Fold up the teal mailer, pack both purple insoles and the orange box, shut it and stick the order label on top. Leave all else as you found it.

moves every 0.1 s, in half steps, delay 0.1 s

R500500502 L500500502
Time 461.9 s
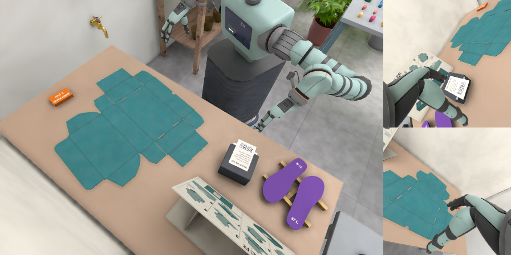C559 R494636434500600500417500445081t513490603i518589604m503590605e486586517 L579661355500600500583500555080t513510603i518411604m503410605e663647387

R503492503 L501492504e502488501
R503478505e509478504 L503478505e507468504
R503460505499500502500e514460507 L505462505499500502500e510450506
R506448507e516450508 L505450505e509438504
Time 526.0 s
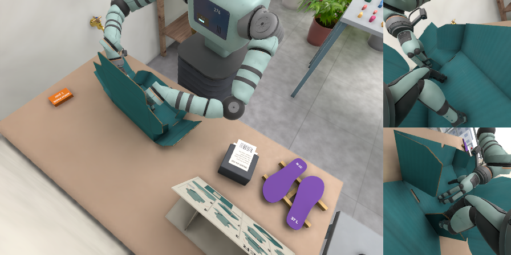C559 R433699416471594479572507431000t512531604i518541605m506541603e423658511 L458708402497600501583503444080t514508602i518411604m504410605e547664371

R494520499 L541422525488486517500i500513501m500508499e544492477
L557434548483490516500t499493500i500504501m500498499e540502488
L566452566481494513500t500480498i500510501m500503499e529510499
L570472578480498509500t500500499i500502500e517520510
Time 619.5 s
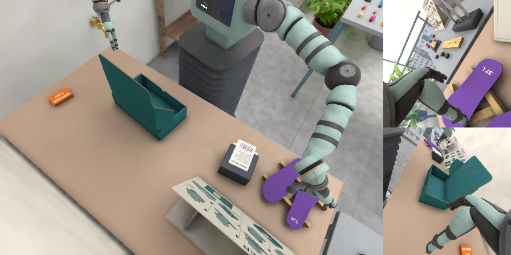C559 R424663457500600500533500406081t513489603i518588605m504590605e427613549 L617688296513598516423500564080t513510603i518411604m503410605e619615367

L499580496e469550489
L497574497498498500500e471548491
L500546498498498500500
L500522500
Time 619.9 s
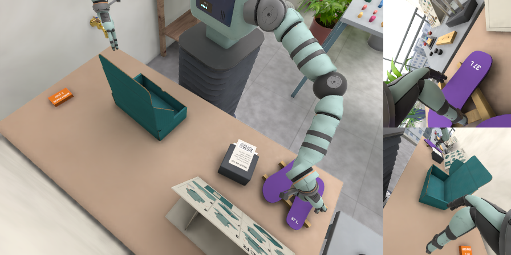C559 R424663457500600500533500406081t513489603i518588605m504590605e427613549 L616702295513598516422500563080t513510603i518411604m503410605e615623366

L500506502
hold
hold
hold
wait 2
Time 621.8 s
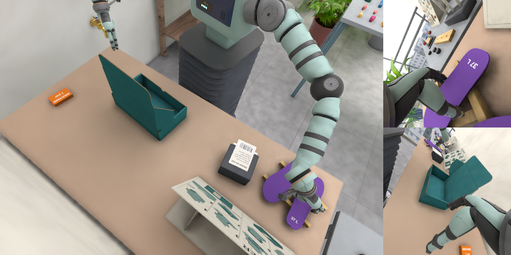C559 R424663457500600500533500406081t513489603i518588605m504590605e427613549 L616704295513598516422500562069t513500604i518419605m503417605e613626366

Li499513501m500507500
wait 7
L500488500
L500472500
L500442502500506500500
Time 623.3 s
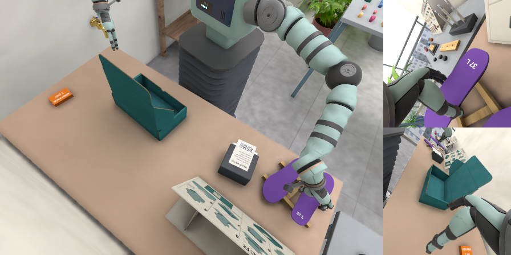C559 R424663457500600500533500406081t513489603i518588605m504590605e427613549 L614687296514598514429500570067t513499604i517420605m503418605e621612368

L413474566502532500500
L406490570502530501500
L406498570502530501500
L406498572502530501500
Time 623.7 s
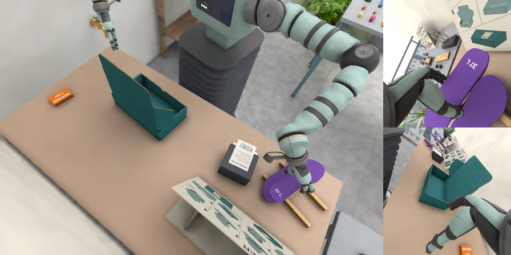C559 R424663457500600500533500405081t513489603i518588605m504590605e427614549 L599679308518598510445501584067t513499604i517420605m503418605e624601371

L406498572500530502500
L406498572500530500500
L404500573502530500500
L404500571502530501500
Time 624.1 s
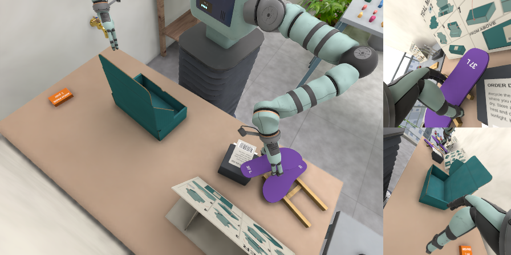C559 R424663457500600500533500406081t513489603i518588605m504590605e427613549 L576679325520598506468501595067t513499604i517420605m503418605e623603369

L406500570502528501500
L408498572500528500500
L408498570500530500500
L408498570502530501500
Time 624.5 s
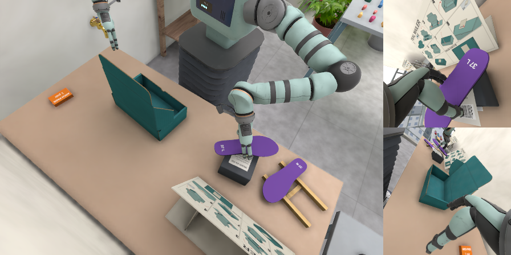C559 R424663457500600500533500406081t513489603i518588605m504590605e427613549 L555678341521598501490501599067t513499604i517420605m503418605e616614365

L408498570500530502500
L408498572500530500500
L406498572500528500500
L408500570500526500500
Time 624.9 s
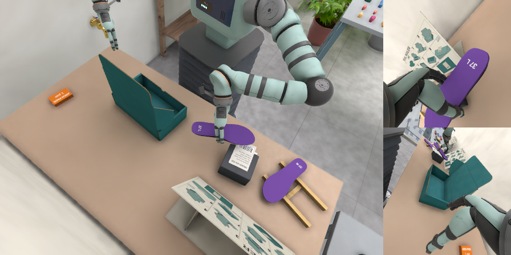C559 R424663457500600500533500405081t513489603i518588605m504590605e427613549 L535678356521598497513501599067t513499604i517420605m503418605e600625360

L408500570502524501500
L408498572502520501500e387504494
L410498571500516502500e373470496
L410498571500514500500e367448502
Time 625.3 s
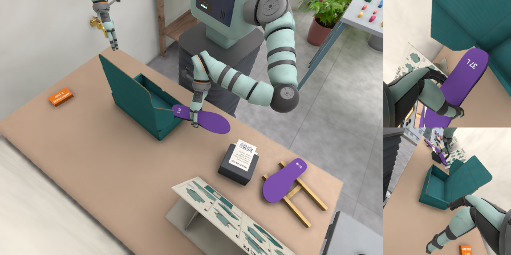C559 R424663457500600500533500405081t513489603i518588605m504590605e427613549 L516677370520598494529500596067t513499604i517420605m503418605e576630358

L410498571502510500500e365446519
L410500569502510501500e380468533
L407502566500510502500e397496543
L405508556500514502500
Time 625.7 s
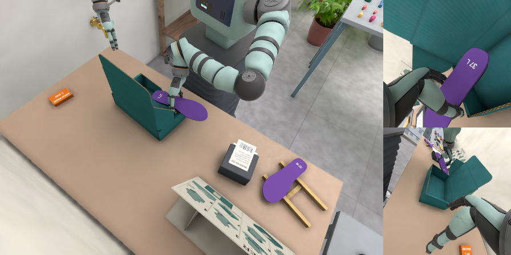C559 R424663457500600500533500405081t513489603i518588605m504590605e427613549 L496677385520598491538500593067t513499604i517420605m503418605e547621362

L397512543502520501500t502481500
L395520526502524501500
L393526509500528502500e465560552
L426520501501522504500e482546535
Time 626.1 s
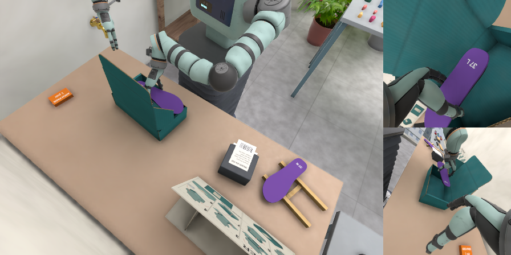C559 R424663457500600500533500405081t513489603i518588605m504590605e427613549 L471680397519598489551500586067t513499604i517420605m503418605e531627374

L475510498
L499504496
hold
Lt500481500
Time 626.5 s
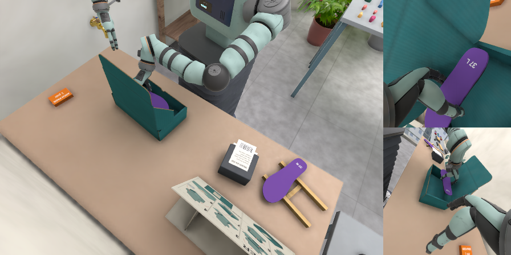C559 R423663457500600500533500406081t513489603i518588605m504590605e427613550 L461683397517598488559500581067t514499605i517420605m503418605e528633378

hold
hold
L506500499
hold
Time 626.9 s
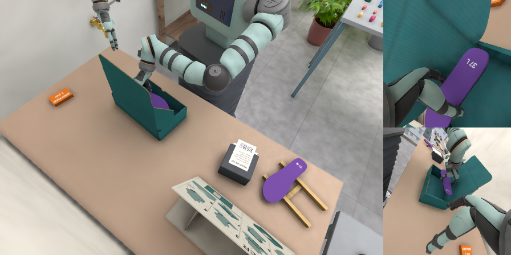C559 R424663457500600500533500406081t513489603i518588605m504590605e427613550 L461683397516598488559500581067t514499605i517420605m503418605e529633378

hold
Lt499481499
hold
L500514500
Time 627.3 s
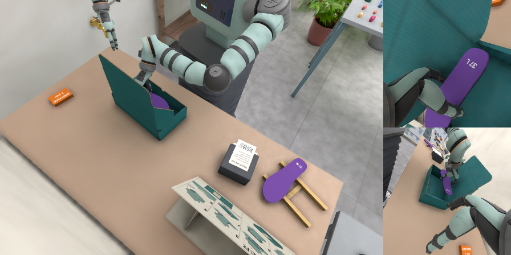C559 R424663457500600500533500406081t513489603i518588605m504590605e427613550 L461683397516598488559500581067t513499605i517420605m503418605e529633378

L498552500
L497586503
L499594502
L502586501
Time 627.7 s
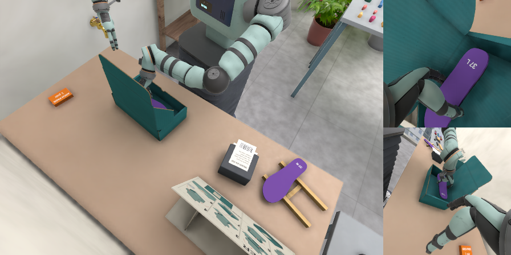C559 R424663457500600500533500406081t513489603i518588605m504590605e427613550 L460696397517598488559500581067t512499604i517420605m503418605e529638381

L502562501
L502536501
hold
L502502501
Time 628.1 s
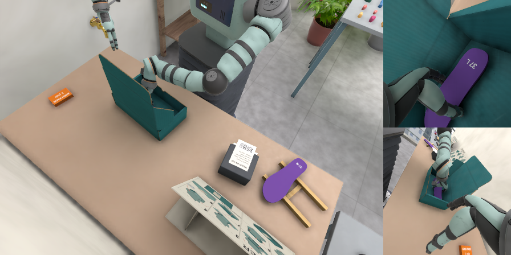C559 R424663457500600500533500406081t513489603i518588605m504590605e427613550 L460707397517598488559500581067t512499604i517420605m503418605e530644385

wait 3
L502500500t501483500i500512501
Lt500492500i500505500m500503500
Lt500501500i500499500m500499500
hold
Lt500501500i500498500m500498500
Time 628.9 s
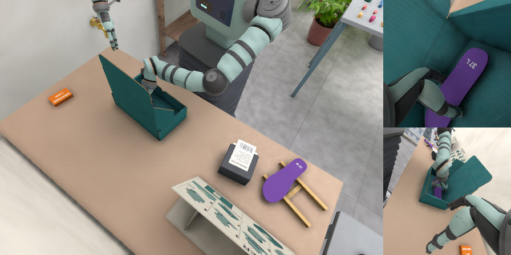C559 R424663457500600500533500406081t513489603i518588605m504590605e427613550 L460708397516598488559500581069t512500604i518419605m503417605e530645385

Lt500501500i500498500m500498500
Lt500503500i500496500m500496500
Lt500510499i500495500m500495500
Li500495499
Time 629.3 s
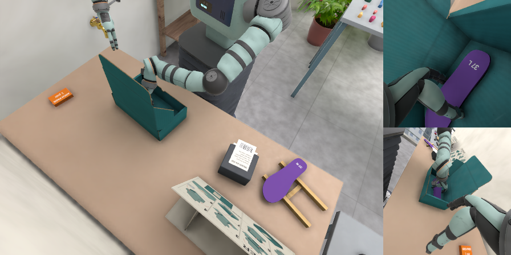C559 R424663457500600500533500406081t513489603i518588605m504590605e427613550 L460708397516598488559500581074t512502604i518416605m503414605e530645385

hold
Lm501499500
hold
hold
Lt501499500
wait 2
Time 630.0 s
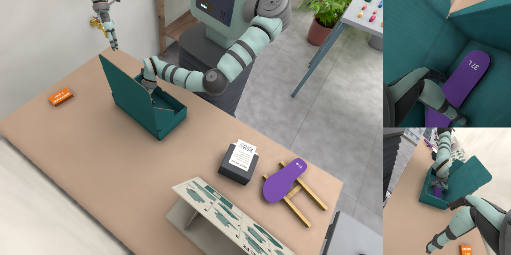C559 R424663457500600500533500406081t513489603i518588605m504590605e427613550 L460708397516598488559500581080t512511603i518411604m504410605e530645385

hold
L505466505e497482488
L508416508e498464476
L518390508500498500500e503458468
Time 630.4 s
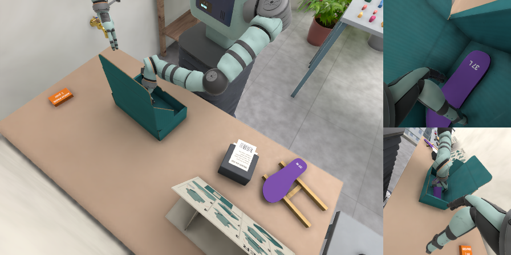C559 R424663457500600500533500406081t513489603i518588605m504590605e427613550 L460707397517598488559500581080t513510603i518411604m504410605e530643384

L530388505499494502500e506456466
L554406495499486504500e519458458
L582430480499476506500e537456450
L598454462499476506500e558458443
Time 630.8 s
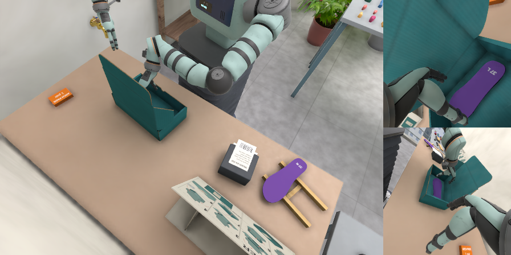C559 R424663457500600500533500406081t513489603i518588605m504590605e427613550 L467682398514598489555502584080t513510603i518411604m504410605e532634376

L603472450499482504500e571444437
L605486441499484502500e582446441
L604490436500486502500
L604494436500486502500
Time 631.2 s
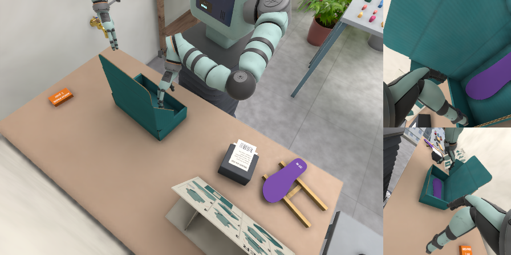C559 R424663457500600500533500406081t513489603i518588605m504590605e427613550 L488675388511599490542505591080t513510603i518411604m504410605e548624362

L604494436499484504500
L604496438499478506500e621486481
L607498439499474506500e626490494
L607498439500470508500e625482505
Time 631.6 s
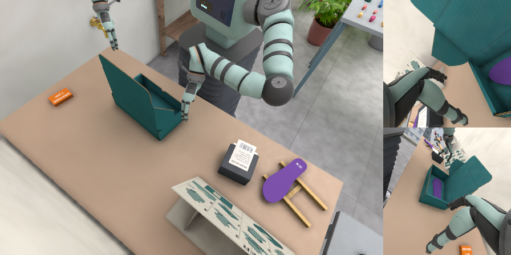C559 R424663457500600500533500406081t513489603i518588605m504590605e427614549 L510673374507599492530506595080t513510603i518411604m504410605e573620355

L607500441498468511500e621466514
L606502443498466511500
L606498443500466510500
L606498443498466511500
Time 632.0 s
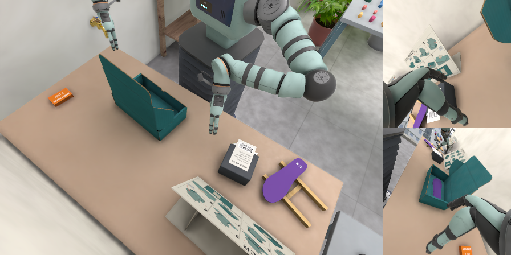C559 R424663457500600500533500406081t513489603i518588605m504590605e427613550 L533673360501600493506507600080t513510603i518411604m504410605e600613358

L604500444498466511500
L603500442498466511500
L604500444500466510500
L604500444500466510500
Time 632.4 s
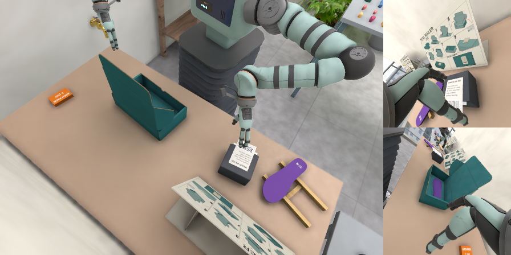C559 R424663457500600500533500406081t513489603i518588605m504590605e427613550 L556673347494600492480507598080t513510603i518411604m504410605e620598368

L604498444498466511500
L604500444498466511500
L604502444499466513500
L602514444498470511500
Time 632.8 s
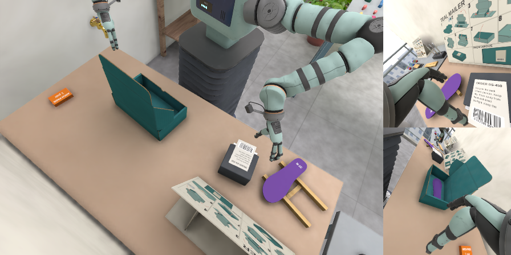C559 R424663457500600500533500406081t513489603i518588605m504590605e427613549 L578673334488599490455504589080t513510603i518411604m504410605e628585378

L596530448500474508500
L586554454499482506500
L571576462
L546566477500498500500
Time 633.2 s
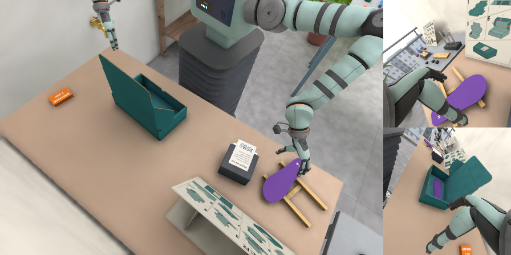C559 R424663457500600500533500406081t513489603i518588605m504590605e427613549 L599679322483598487439500579080t513510603i518411604m504410605e629583380

L520534491
hold
hold
hold
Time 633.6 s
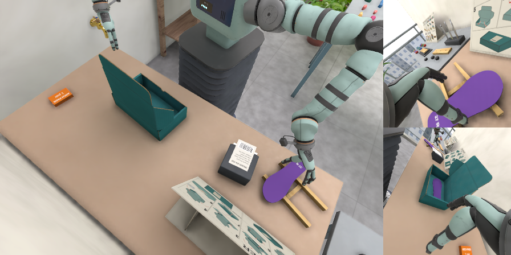C559 R424663457500600500533500406081t513489603i518588605m504590605e427613549 L606688319483598487438500579080t513510603i518411604m504410605e629588378

L500502502
hold
hold
hold
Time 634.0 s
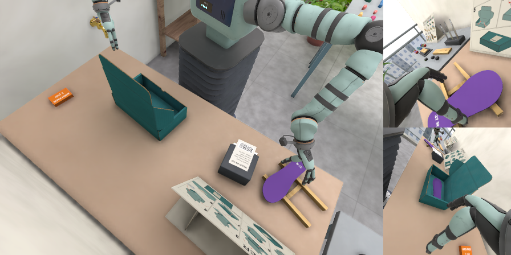C559 R424663457500600500533500406081t513489603i518588605m504590605e427613549 L606688319483598487438500579080t513510603i518411604m504410605e629588378

hold
L499500502
hold
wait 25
L500544502500502500500
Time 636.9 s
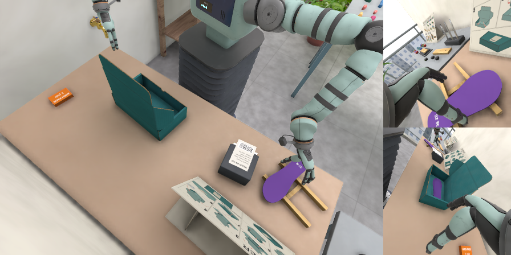C559 R424663457500600500533500406081t513489603i518588605m504590605e427613549 L605688319483598487438500579080t513510603i518411604m504410605e629588378

L500584502
L500576502500502500500
L500548502
L501522504
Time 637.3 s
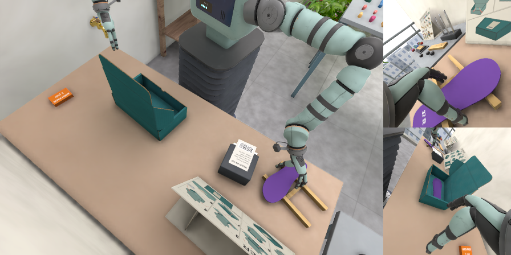C559 R424663457500600500533500405081t513489603i518588605m504590605e427613549 L605701319483598488439500579080t513510603i518411604m504410605e628598374

L500506502
hold
hold
hold
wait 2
